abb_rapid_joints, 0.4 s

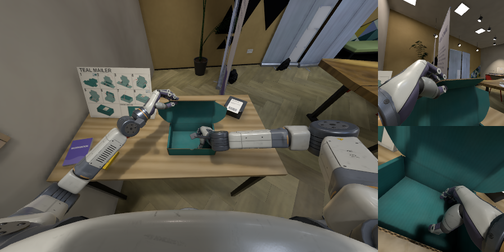R joints 67 38 -104 113 17 -60 106, 495 -57 798, 5 26 -96, 100 -1 4, 80, tips 18 -1 124, 21 93 126, 4 94 124, -11 94 121, -28 96 106. L joints 19 37 -31 113 67 -8 14, 561 64 1032, 38 -85 -35, -69 -2 -72, 2, tips 15 -35 125, 27 -51 125, 5 -53 125, -12 -53 121, -25 -53 109. Torso joints 696. Base. Head 0 52. Camera 120 1 1401, 62 0 -79, 0 -100 0
T_ROB_R: MoveAbsJ [66.9,37.8,-104.3,112.9,17.0,-60.1,106.4], vmax, fine, tool0;
T_ROB_R: g_MoveTo 80.1;
T_ROB_R: Set_thumb [18.4,-1.3,124.1];
T_ROB_R: Set_index [21.1,93.0,125.9];
T_ROB_R: Set_middle [4.2,94.4,124.4];
T_ROB_R: Set_ring [-11.4,94.1,120.9];
T_ROB_R: Set_little [-27.6,96.3,106.5];
T_ROB_L: MoveAbsJ [19.2,37.3,-31.0,112.6,67.5,-8.2,14.1], vmax, fine, tool0;
T_ROB_L: g_MoveTo 1.8;
T_ROB_L: Set_thumb [15.1,-35.1,124.7];
T_ROB_L: Set_index [26.9,-50.9,124.8];
T_ROB_L: Set_middle [4.6,-52.8,124.9];
T_ROB_L: Set_ring [-12.3,-53.1,121.0];
T_ROB_L: Set_little [-24.8,-52.8,108.5];
Set_torso [696.3];
Set_base [0.0,0.0,0.0];
Set_head [0.0,52.0];

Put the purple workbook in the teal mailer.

T_ROB_R: MoveAbsJ [65.6,37.8,-104.8,110.9,16.8,-57.4,106.6], vmax, fine, tool0;
T_ROB_R: g_MoveTo 78.5;
T_ROB_R: Set_thumb [14.9,0.0,124.3];
T_ROB_R: Set_index [21.0,93.2,125.9];
T_ROB_R: Set_middle [3.9,94.1,124.9];
T_ROB_R: Set_ring [-12.2,95.5,122.0];
T_ROB_R: Set_little [-28.0,96.8,106.0];
T_ROB_L: MoveAbsJ [19.1,45.7,-35.5,116.0,70.3,1.0,13.4], vmax, fine, tool0;
T_ROB_L: g_MoveTo 38.4;
T_ROB_L: Set_thumb [14.9,-19.3,124.7];
T_ROB_L: Set_index [23.0,-73.3,125.7];
T_ROB_L: Set_middle [4.6,-72.4,125.8];
T_ROB_L: Set_ring [-12.3,-70.5,121.1];
T_ROB_L: Set_little [-26.4,-73.3,109.4];
Set_torso [695.2];
